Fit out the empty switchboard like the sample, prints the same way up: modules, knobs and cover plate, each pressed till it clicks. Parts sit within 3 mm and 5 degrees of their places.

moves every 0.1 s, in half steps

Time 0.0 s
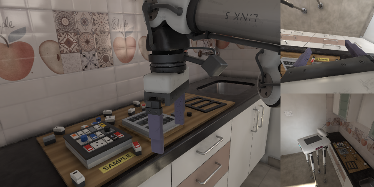C516 R514543329500600500450500413110e570509263

hold
R503496508499492497500
R509492524497480497484
R518482548497460492500
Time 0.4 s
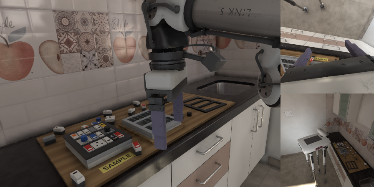C516 R515542332501600499459499409110e569506264

R526472573497440488469e467414533
R532464594497422483500e455406545
R538462605498412481467e433440544
R539460612503408479500e426472541
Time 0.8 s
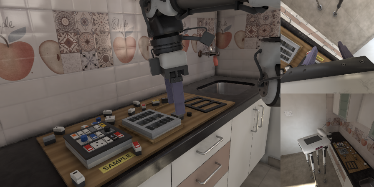C516 R522534352513599501513499401063e559490272

R537458616507408479480e422494535
R536458618509408480500e424510531
R534458617513406482483e426520532
R532458618516406485500e443510529
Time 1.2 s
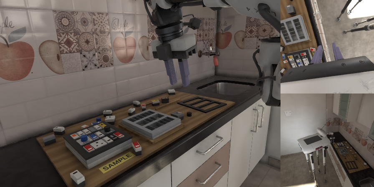C516 R529526375519596519571500430032e544490279

R531456620519406487483e451502530
R531458620520406489500e452496537
R527458618521406492500e451490546
R518466590517430497500e444504545
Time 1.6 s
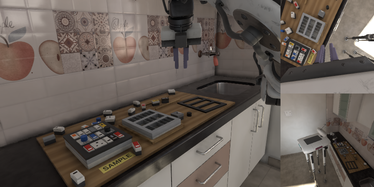C516 R534519396508592538598500480016e534488287

R510482546512466499500e434542538
R501496512504490500500e428572533
Re428580537
Re430580547
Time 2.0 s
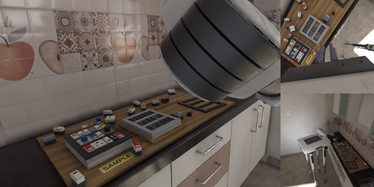C516 R535516402502590543600500495016e521499295

Re434580553
Re438580564
Re444576569
R502498510500494500484e451560572
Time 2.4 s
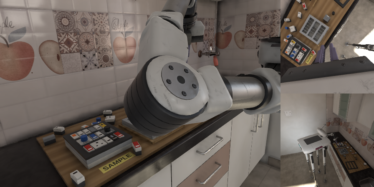C516 R536516402502590543600500495016e508515308

R510484546506464501500e472484560
R517468587514430502500e497394549
R521458607519410507500e522332554
R522456609520408509500e536320580
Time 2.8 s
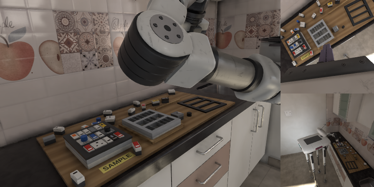C516 R539510419478586547591501542000e506500320

R519458603517412510500e535346621
R517462592515420511500e527390651
R515472568512438512500e522434635
R510480546508458510500e517464598
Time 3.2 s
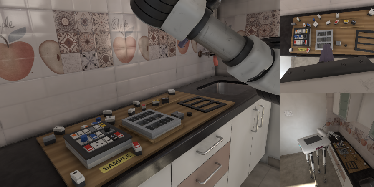C516 R542503436450579536559500581000e512476346

R503488521505478504500e510484551
hold
hold
R500500500
hold
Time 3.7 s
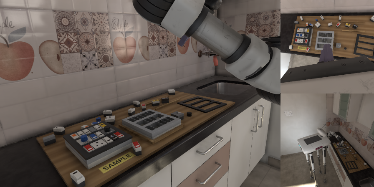C516 R543502437448578534554500584000e513474352

B501497499
B502492499
B504485498
B505478497
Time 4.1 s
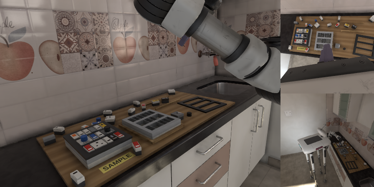C516 R544502440448578534554500584000e514474356

B507472495
B508468494
B509464494
B510461493
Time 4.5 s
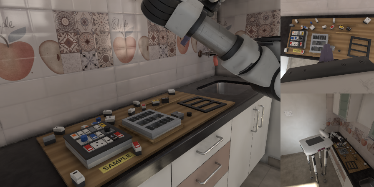C516 R549502454448578535556500583000e518474370

B510458493
B511456493
B511456493
B511456492
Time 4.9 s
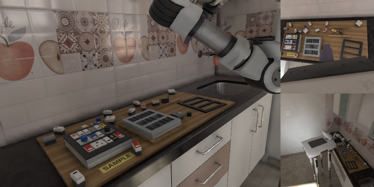C516 R557502474449578536557500582000e524474390

B510458493
B510460493
B509464494
B508468494
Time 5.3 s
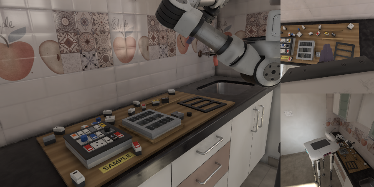C516 R565502492450578537559500581000e530474409

B506473496
B505478496
B504484497
B503490498
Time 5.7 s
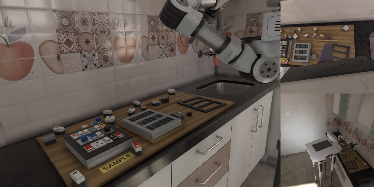C516 R570502502450578537560500580000e534474419

hold
hold
hold
hold
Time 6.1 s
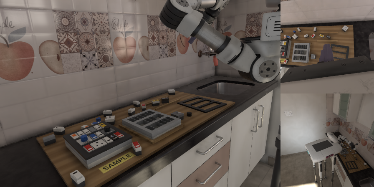C516 R570502503450578538560500580000e535474420

hold
R497512512499496497540
R494524523496492494540e499506526
R488546545492488490540e490530561
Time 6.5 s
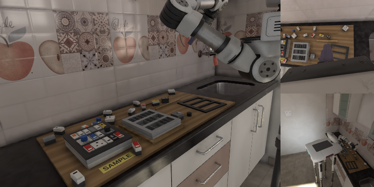C516 R569504505451580535558499582000e535474423

R484564563489484486540e488540578
R482580578489480482540e496536580
R481584584489476480540e503532576
R481586586490476478500e504540579
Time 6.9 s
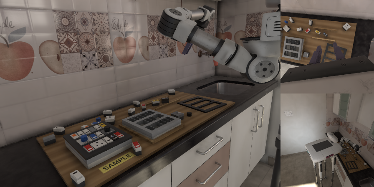C516 R566517518456586524548500588038e534482439

R480588587490476478500e505548579
R479588589490476478500
R481588590493476477500
R481586590496476476500
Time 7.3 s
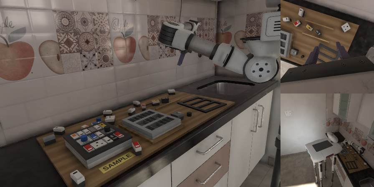C516 R562534535467594510532501595057e535492455

R481586590496474476500e523552570
R481586590496474476500
R483586589497476477500
R481590588499478478500
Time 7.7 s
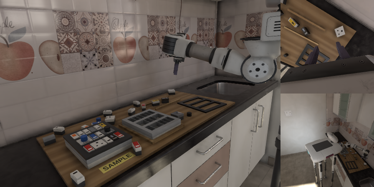C516 R558554556485599501512501599057e541504470

R483592585501478478500
R485592572502480481500
R489586557502484486500
R493570534502492492500
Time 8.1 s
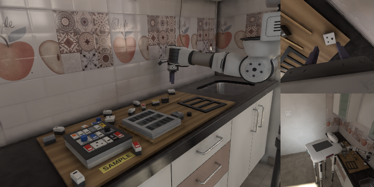C516 R555573571498600499498501600057e550517482

R497548516
R498524504503500499500
hold
hold
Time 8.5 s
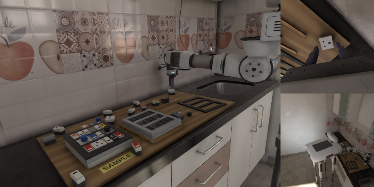C516 R555579573500600500497500600057e551521483

hold
R498514499
R497530497
R497540497
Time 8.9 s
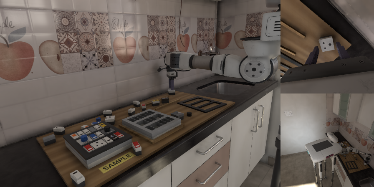C516 R554583572500600500497500600057e550523483

R498534499500500500474
R502522501
hold
hold
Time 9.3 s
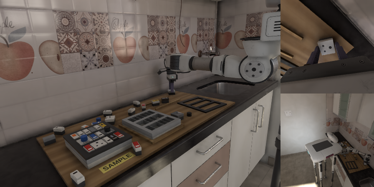C516 R554587573500600500497500600045e550525483

hold
hold
R500496500
R500480500
R498460499
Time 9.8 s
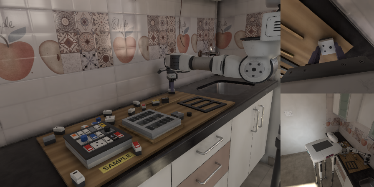C516 R554586573500600500497500600044e550524482

R499428497
R496406489500498500500
R487412452500492500500
R475438411498488499500
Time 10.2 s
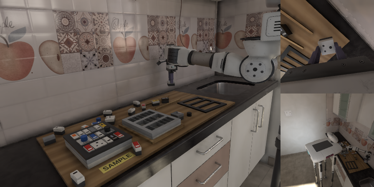C516 R553568566499600500494500600044e547516479

R465470380499484497500
R463488371499482497500
R464498367498482499500e423496375
R463500369498482499500
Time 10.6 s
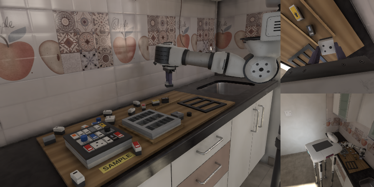C516 R545565540500600500482500598044e529512455

R463502369498482499500
R463502369498482499500
R464500367498482499500
R464500367501482498500
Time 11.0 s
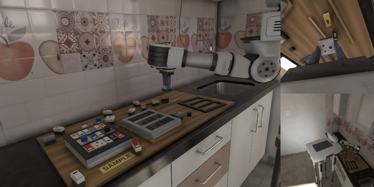C516 R538565514499600500470500595044e520511429

R462500366501482498500e489502361
R463500369498482499500e499504363
R463500369498482499500e510506368
R463500369498482499500
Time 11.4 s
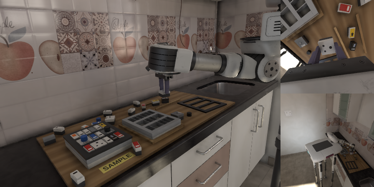C516 R530565487500600500458500591044e520511401

R462500368500482500500
R463502369500482500500
R463502369498482499500
R463500369499482497500e561516376
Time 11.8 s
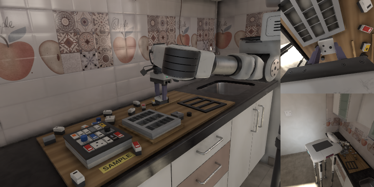C516 R523566460500600500447500585044e528512373

R463498369498482499500e568518386
R464502371500482500500
R468514382500484500500
R472526397500486500500
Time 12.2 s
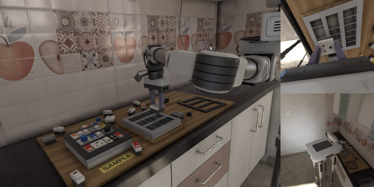C516 R516567437500600501438499578044e543516351

R481536432
R491538467498496499500
R497526492
hold
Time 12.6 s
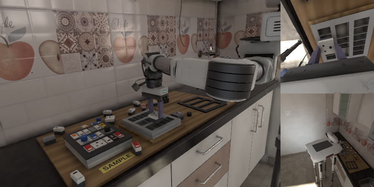C516 R514573428501600500435500576044e549519345

hold
hold
R498510499
R497520497
R497526497
